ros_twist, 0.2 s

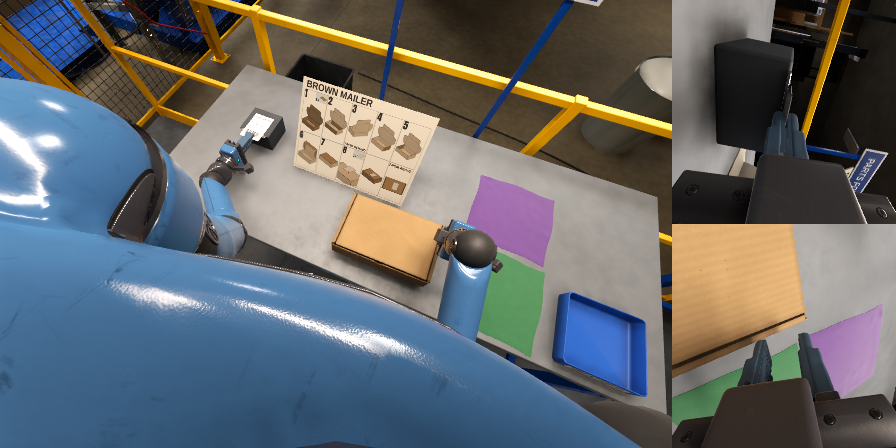R 438 -147 138, 47 1 -88, 88 0 47, 30. L 553 579 78, 100 1 -6, 6 0 100, 0. Base. Camera 84 25 813, 36 17 -92, 42 -91 0

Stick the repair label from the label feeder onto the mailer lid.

right_twist: {linear: {x: 0.000, y: 0.000, z: 0.000}, angular: {x: 0.00, y: 0.00, z: 0.00}}
right_gripper: {position: 0.030}
left_twist: {linear: {x: 0.001, y: 0.001, z: 0.022}, angular: {x: 0.01, y: 0.17, z: 0.00}}
left_gripper: {position: 0.000}
cmd_vel: {linear: {x: 0.000, y: 0.000}, angular: {z: 0.00}}
